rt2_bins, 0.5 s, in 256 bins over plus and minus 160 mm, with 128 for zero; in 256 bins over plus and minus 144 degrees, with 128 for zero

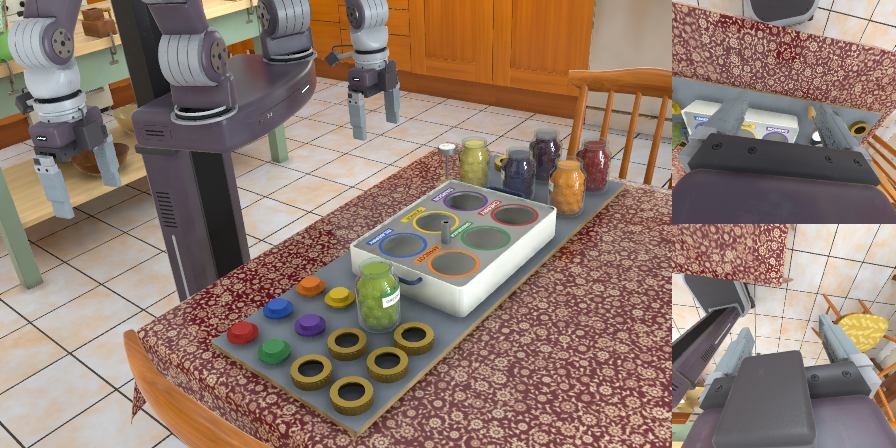R 79 -543 262, 0 0 -100, -1 -100 0, 94. L 350 -28 189, 1 -1 -100, 34 94 0, 94. Base. Camera 796 -1200 660, -38 79 -48, 92 38 -10

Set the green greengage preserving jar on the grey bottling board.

0 187 147 116 128 128 125 19 132 129 115 130 126 83 0 128 128 128
